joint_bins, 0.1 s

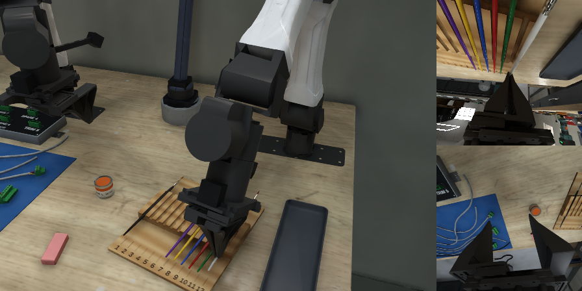R joints 38 10 92 78 90 38, 268 -106 132, 0 0 -100, 1 100 0, 75. L joints 12 4 122 23 90 0, 412 226 39, 50 -10 -86, 20 98 0, 2. Camera 772 332 481, -79 -24 -56, -30 95 1

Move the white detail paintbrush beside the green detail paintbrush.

128 128 128 128 128 128 255 128 128 126 132 128 128 0
